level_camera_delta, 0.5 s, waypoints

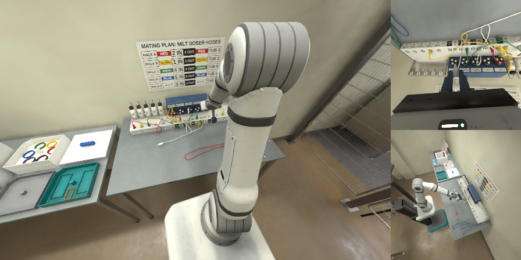R 80 491 640, -3 74 67, -98 10 -16, 14. Base. Head -17 47. Camera 747, 0 73 68, 100 0 0

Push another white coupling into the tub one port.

R602581591506497512486 B500500500 E500499
